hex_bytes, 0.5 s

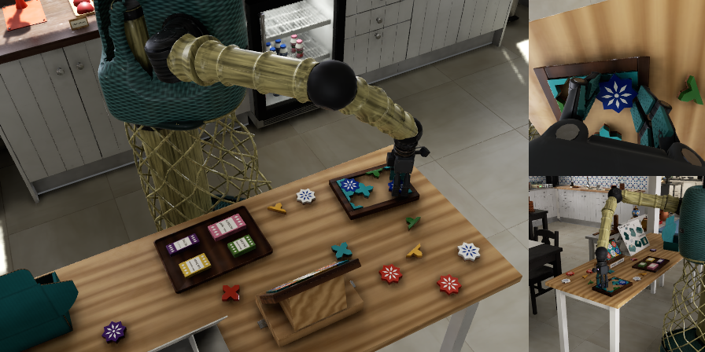R 366 1310 1271, 0 100 1, -7 1 -100, 63. Base. Camera 2134, -4 70 71, 100 6 0

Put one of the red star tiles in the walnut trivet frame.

8018048078027F88034E8800800800
